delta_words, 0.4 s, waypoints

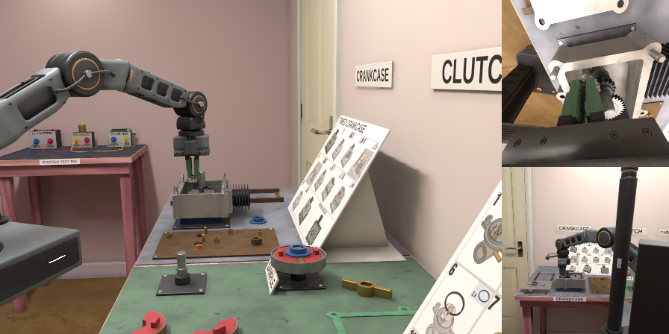R -165 243 1300, 1 100 -1, 100 -1 5, 7. Base. Camera 354, 0 17 98, 100 2 0

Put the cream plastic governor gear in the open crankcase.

R right 1 down 12 close 2
